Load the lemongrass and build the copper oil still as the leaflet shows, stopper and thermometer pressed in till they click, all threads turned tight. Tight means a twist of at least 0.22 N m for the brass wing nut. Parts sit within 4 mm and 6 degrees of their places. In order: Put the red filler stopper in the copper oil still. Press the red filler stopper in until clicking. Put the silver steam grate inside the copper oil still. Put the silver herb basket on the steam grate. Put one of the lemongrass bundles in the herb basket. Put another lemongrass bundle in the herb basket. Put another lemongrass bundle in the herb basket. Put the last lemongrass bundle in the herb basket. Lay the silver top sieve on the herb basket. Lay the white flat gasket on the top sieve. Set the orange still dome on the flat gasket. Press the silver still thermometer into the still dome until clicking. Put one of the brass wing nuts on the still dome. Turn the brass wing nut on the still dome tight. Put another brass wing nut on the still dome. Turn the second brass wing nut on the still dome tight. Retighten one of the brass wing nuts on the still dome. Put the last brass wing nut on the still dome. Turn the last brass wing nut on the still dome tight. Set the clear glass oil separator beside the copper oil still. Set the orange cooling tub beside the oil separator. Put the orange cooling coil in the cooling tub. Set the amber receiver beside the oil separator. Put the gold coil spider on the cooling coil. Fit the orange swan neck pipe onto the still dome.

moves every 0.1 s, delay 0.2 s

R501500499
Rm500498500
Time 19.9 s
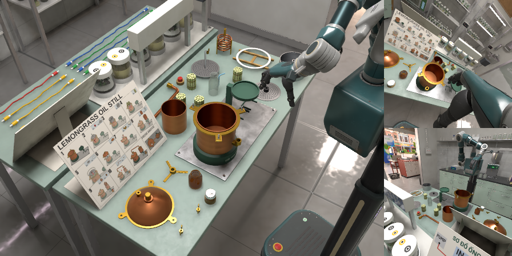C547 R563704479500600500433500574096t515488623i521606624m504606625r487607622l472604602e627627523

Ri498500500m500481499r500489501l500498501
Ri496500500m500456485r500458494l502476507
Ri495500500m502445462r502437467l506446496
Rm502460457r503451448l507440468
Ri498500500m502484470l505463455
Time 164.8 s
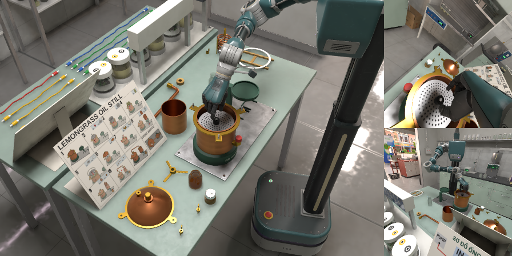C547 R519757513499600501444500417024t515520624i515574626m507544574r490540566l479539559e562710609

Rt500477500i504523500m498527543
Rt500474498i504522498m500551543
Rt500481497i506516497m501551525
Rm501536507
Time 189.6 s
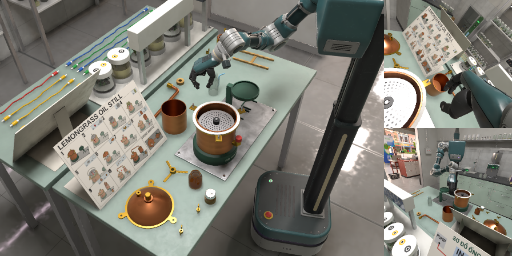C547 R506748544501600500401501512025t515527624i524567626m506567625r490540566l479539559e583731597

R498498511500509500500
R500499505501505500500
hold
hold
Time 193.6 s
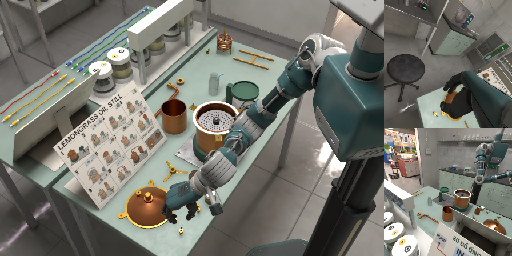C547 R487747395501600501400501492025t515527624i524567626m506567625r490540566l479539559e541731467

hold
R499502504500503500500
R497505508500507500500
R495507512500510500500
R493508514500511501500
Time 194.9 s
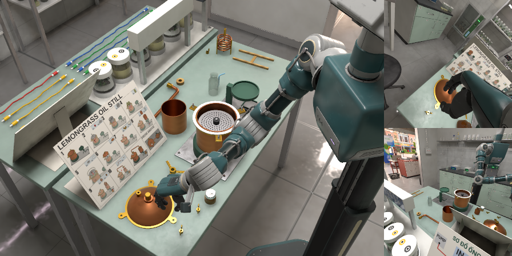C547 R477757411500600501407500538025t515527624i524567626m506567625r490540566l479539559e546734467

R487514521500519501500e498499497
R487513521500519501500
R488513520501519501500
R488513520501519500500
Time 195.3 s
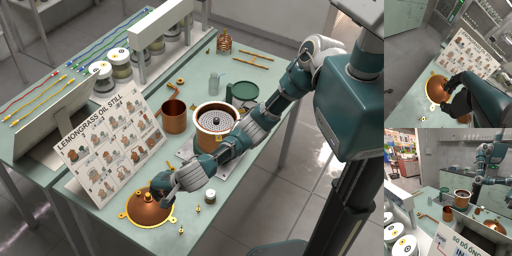C547 R471764422500600500424500565025t515527624i524567626m506567625r490540566l479539559e545734466

R488513519500519500500
R487514520500519501500
R488514520500519501500
R488513520500519500500
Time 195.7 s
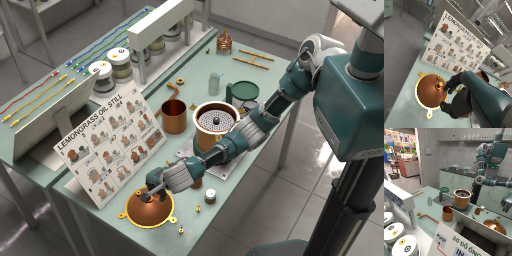C547 R466769430500600501443500582025t515527624i524567626m506567625r490540566l479539559e544733463

R488513520500519500500
R488514519501518500500
R488516519501517501500
R489517518500516501500
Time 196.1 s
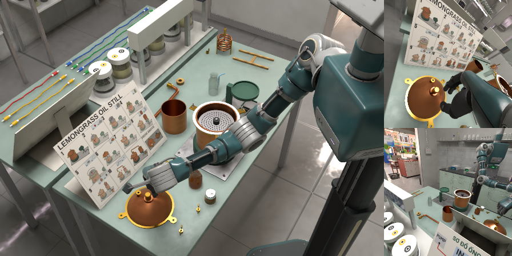C547 R460776440500600500471500596025t515527624i524567626m506567625r490540566l479539559e539729458

R494517511500511500500
R499515504500505500500
R501509500
hold
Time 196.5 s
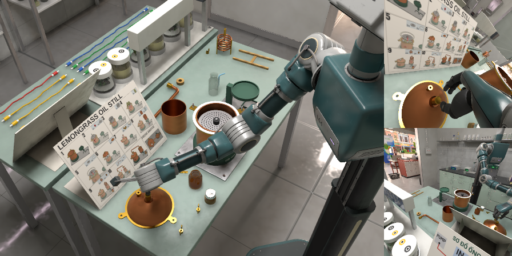C547 R456784446501600501490499600025t515527624i524567626m506567625r490540566l479539559e534726455

hold
R501499500
hold
hold
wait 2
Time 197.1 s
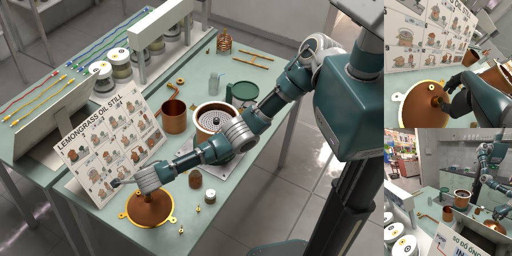C547 R456785447500600501491499600025t515527624i524567626m506567625r490540566l479539559e534726455

hold
R501499500
hold
R501499500
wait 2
R500506497t500494500i500505500m500505500
R499512494i500506500
R499514494499499501500m500504500
R500513497m500502500
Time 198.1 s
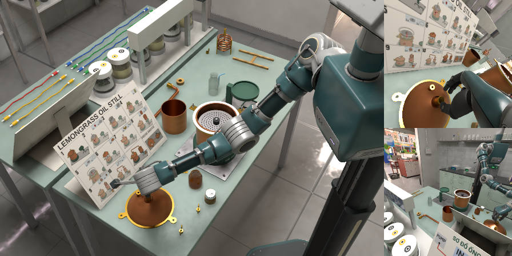C547 R455788446500600501491499600033t515523624i524571626m506571625r490540566l479539559e533725453

R502511499500500500500
R501507499
R501503499
hold
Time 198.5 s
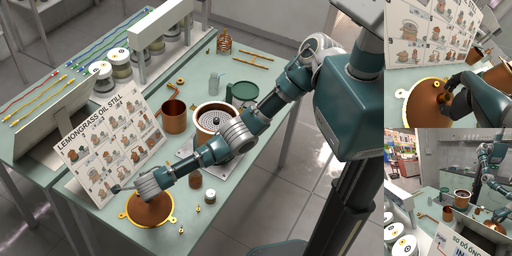C547 R455793445500600500490500599037t515521624i524573626m506573626r490540566l479539559e533724452

hold
hold
Rt500505500i500494500m500495500
hold
Rt500505500i500494500m500494500
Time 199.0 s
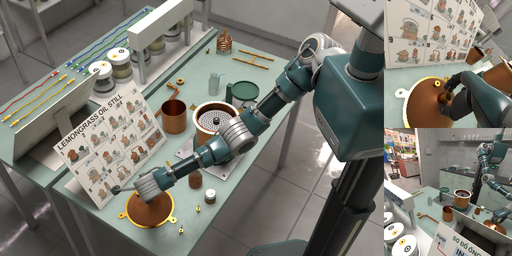C547 R455793445500600500490500600036t515521624i524573626m506573626r490540566l479539559e533724452

Rt500504500i500494500m500494500
Rt500503500i500494500m500494500
Rt500504500i500494500m500494500
Rt500504500i500494500m500494500
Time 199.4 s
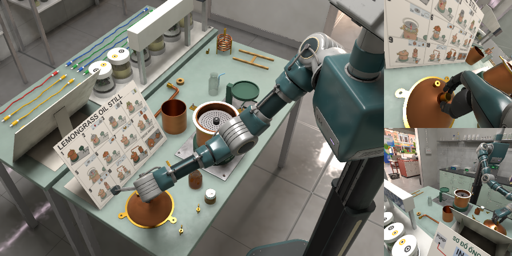C547 R455793445500600500490500600021t515528624i524563626m506564626r490540566l479539559e533724452

Rt500499500i500494500m500494500
Rt500501499i500498499m500498499
Rt500509498i499496498m500497498r500500499
Rt501516496i499495498m500495497r500500497l500500497
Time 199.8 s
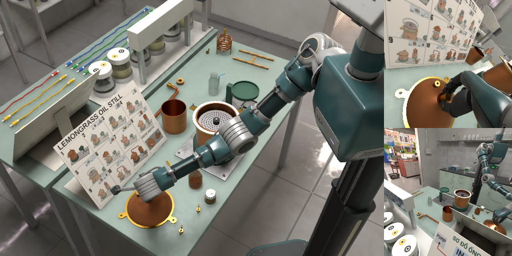C547 R455793446500600500490500600016t515527624i524558626m506559626r490540566l479539559e533724452

Rt501519494i498492497m499492496l501500497
Rt501518495r500500497
Ri498491497m499491496r500500497l501501498
Rr500500497l500500498
Rt502517495r500500497l500500498
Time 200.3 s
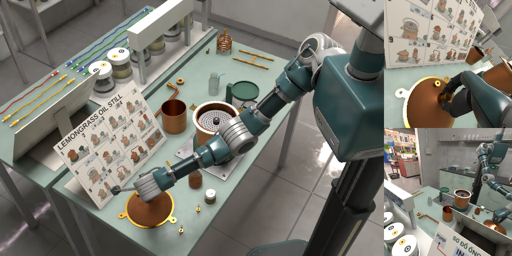C547 R455793445500600500490500599013t515530624i524558625m506559625r490540563l479539556e533724452

Rr500500497l500500498
R502493500
R502483500r500501498l500501498
R502473501500496501500
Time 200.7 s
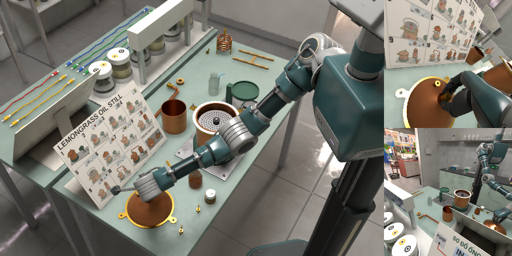C547 R455793445500600500490500599013t515530624i524558626m506559625r490540559l479540553e533724452

R504467503500490500500e509510521
R507469506500485500500r500501499l500501499e512512527
R509472508500482500500e513511529
R510475509500481500500
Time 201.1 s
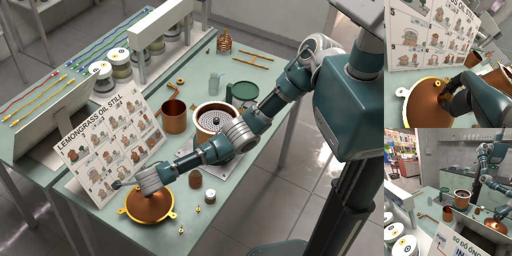C547 R456782446500600500481500598013t515530624i524558626m505560625r490541558l478541552e537729460

R509476508500481500500t501517495r499501499
R509477508500481500500
R509476508500481500500
R509476508500481500500
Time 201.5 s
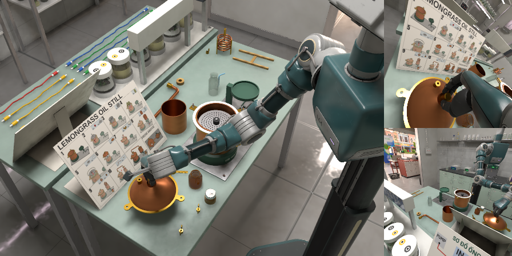C547 R459774450500600500458500591013t515530624i524558626m505560625r490541557l478542551e543732470

R509476508500480500500
R509476509500480500500
R510476509500481500500e506494532
R510476508500481500500e505492532
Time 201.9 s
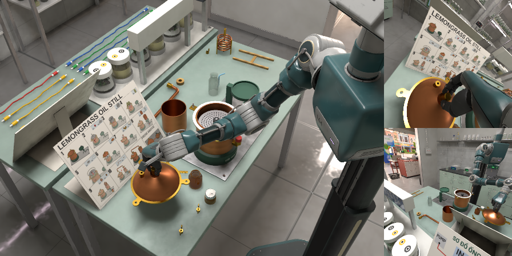C547 R463763454500600500431500572013t515530624i524558626m505560625r490542556l478542551e548732485

R510477509500481500500e506492531
R510478509500481500500e507491531
R511479510500481500500
R511480511500481500500
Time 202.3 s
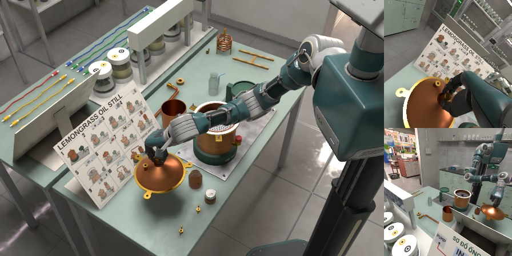C547 R467754458500600500413500550013t515530624i524558626m505560625r490542556l478542551e551729498

R512481512500481500500
R513483513500481500500
R514485513500481500500
R514486514500481500500
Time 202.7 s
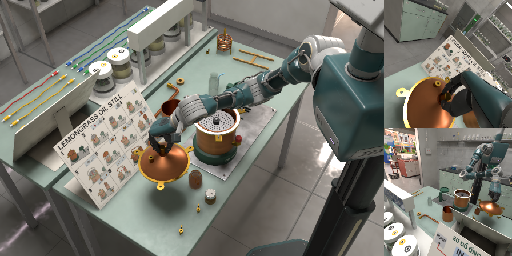C547 R471746463500600500403500524013t515530624i524558626m505560625r490542556l478542551e556723512

R515487515500480500500
R516489516499480500500
R517490516499481500500
R517491516500481500500
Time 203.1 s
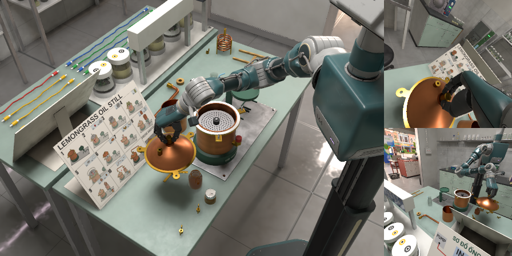C547 R476742469500600500400500498013t515530624i524558626m505560625r490542556l478542551e561717522

R517492517500481500500e519463532
R518493518500481500500
R518493518500481500500
R518493517500481500500
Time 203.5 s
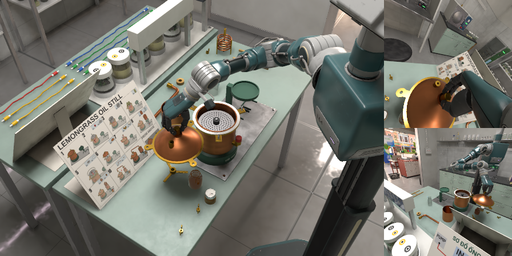C547 R483739476500600500405500470013t515530624i524558626m505560625r490542556l478542551e569704536

R518493517500481500500
R518493517500481500500
R517493517500480500500
R518493518500480500500
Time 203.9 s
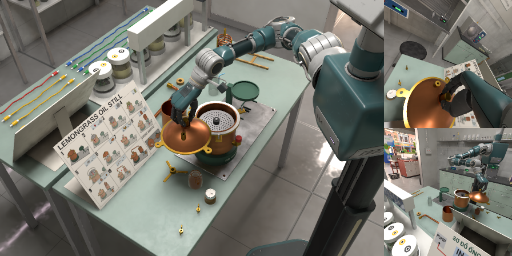C547 R491736484499600500419499442013t515530624i524558626m505560625r490542556l478542551e580689545

R518494518500481500500
R518494518501481500500
R518495517501480500500
R518496517500480499500
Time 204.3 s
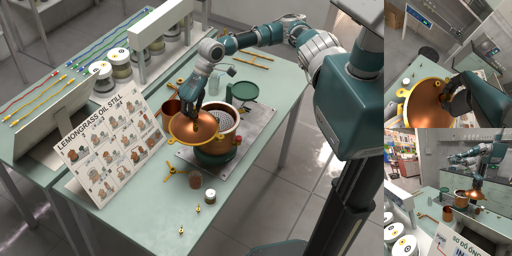C547 R498734491499600499436499423013t515530624i524558626m505560625r490542556l478542551e586689545

R519497518500480499500
R519497518501480499500
R518497518501481500500
R518498518500481500500
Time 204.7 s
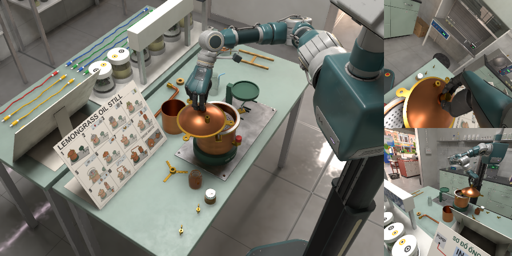C547 R506733500499600499464499407013t515530624i524558626m505560625r490542556l478542551e591691544

R519499518500480499500
R519500518501480499500t500517494r500501499
R518502517501481500500
R514507513501485500500
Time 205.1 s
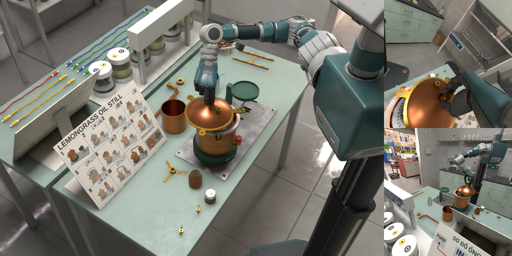C547 R513733507499600499488499401013t515530624i524558626m505560625r490542556l478542551e592691544

R509512508501491499500
R504511503
hold
R501500498
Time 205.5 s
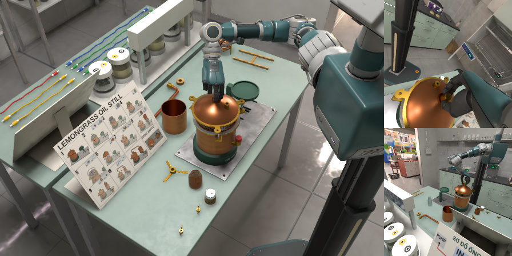C547 R519737513500600500510500401013t515531624i524558626m505560626r490543556l478542551e593690544

hold
hold
hold
R502500499499500500500e500497501
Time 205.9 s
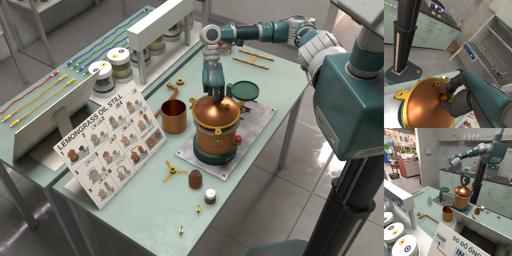C547 R518738513500600500510500401013t515531624i524558626m505560626r490543556l478542551e593691544

R503503499497501499500
R503505499
R502506499
R501506499
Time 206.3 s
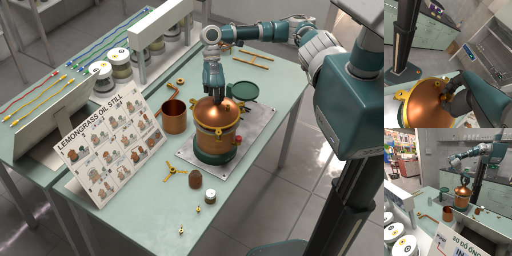C547 R519739513501600498509497400013t514531624i524558626m505560626r490543556l478542551e593690544

R501505499
R501502499
hold
hold
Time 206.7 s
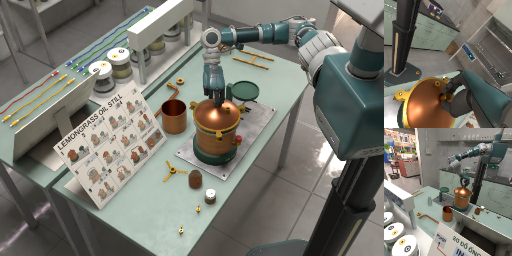C547 R519742513501600497509497400013t514531624i524558626m505560626r490543556l478542551e593691544

hold
hold
R501501499
R501504499
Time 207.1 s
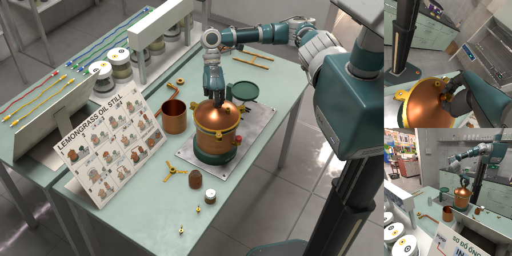C547 R519742513501600497509497400013t514531624i524558626m505560626r490543556l478542551e593691544

R501506499500500501500t502517495i498490496
R500505499
hold
R501499499
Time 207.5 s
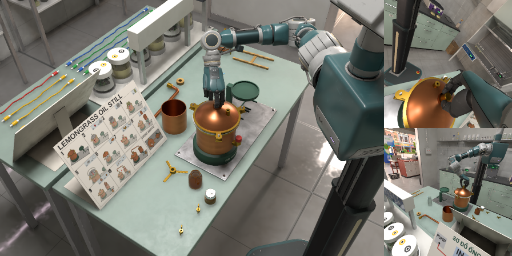C547 R519744513501600497509497400013t515531624i524558625m505560626r490543556l478542551e593692543

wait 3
R501500499t501509498i499495499m500495498
Rt501500500i500499500m500499500
Rt500499500i500501500m500501500
Rt500499500i500502500m500502500
Rt500499500i500502500m500503500
Rt500498500i500503500m500503500
Rt500492500i500511500m500509500r500500503l501498502
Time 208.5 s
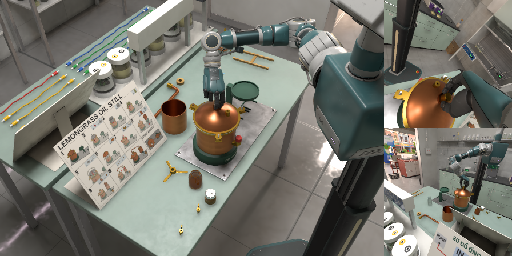C547 R519745513500600497509497400017t515528624i524560626m505562626r490543556l478542551e593692543

Ri500511500m500509500r500499504l501497503
Rt500496500r500498507l500498505
hold
Rm501501500r500500504l501499503
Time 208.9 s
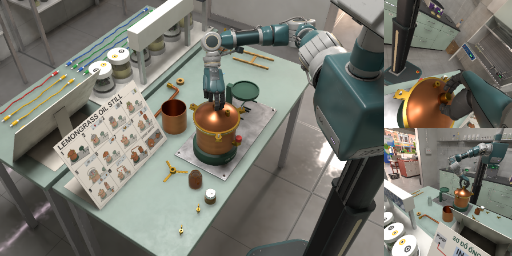C547 R519745513500600497509497400034t515521624i524570626m505571626r490542559l479539554e593692543

Rr500500502l501500502
Rr500500502l501500502
hold
Rr500500501l500500501
Rl500501501
hold
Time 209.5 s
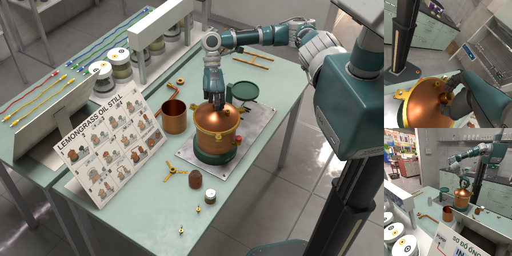C547 R519745513500600497509497400036t515521624i524572626m506572626r490540566l479539559e593692543

Rr500499501
hold
R500500498
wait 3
R501487498t500496500i500505500m500505500
R500474495500502500500t500491500i500510500m500510500
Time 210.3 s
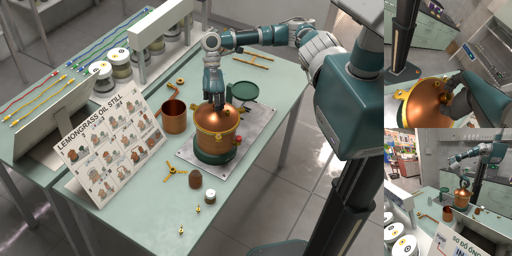C547 R519745513500600497509497400036t515521624i524572626m506572626r490540566l479539559e593692543

R498470479500507500500
R497474461501511500500m500505499e500498501
R495480449501514500500m500501499e497498501
R495486445500516500500e494498501
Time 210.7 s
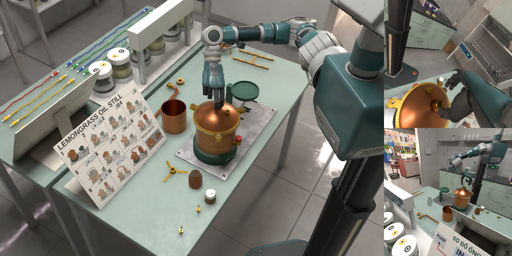C547 R518734505500600498500498400053t514513624i524581626m506582626r490540566l479539559e593691544

R494492443500517500500
R494498443500517500500
R494509445500518500500
R495520449500519500500
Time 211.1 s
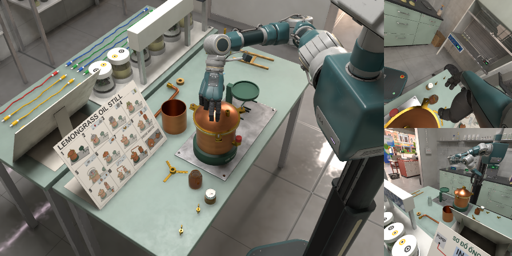C547 R515731485500600499480499402054t515512624i524582626m506582625r490540566l479539559e590690544

R496533458500519501500
R497544468500519501500e491520492
R498551476500518501500e506544482
R499554480499517501500e517555474
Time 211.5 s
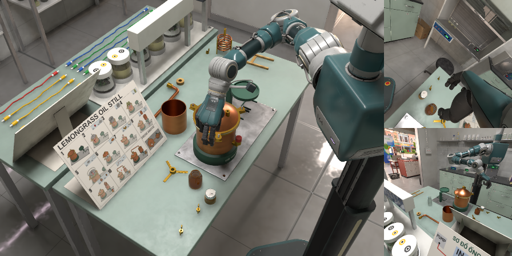C547 R513744465501600500451501413054t515512624i524582626m506582625r490540566l479539559e579689544

R500556483500516501500e523554469
R500556484501516501500e526551464
R500556484501516501500
R500555485501516500500
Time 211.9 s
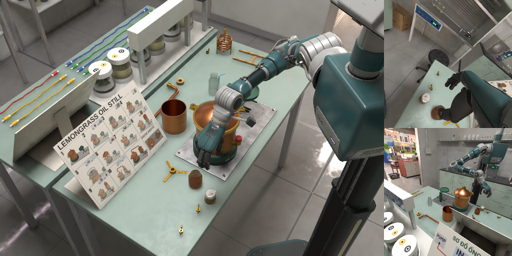C547 R512766457500600500432500427054t515512624i524582626m506582625r490540566l479539559e587712531

R501550487501513500500
R501543490501510501500
R501533494501506501500
R501522497
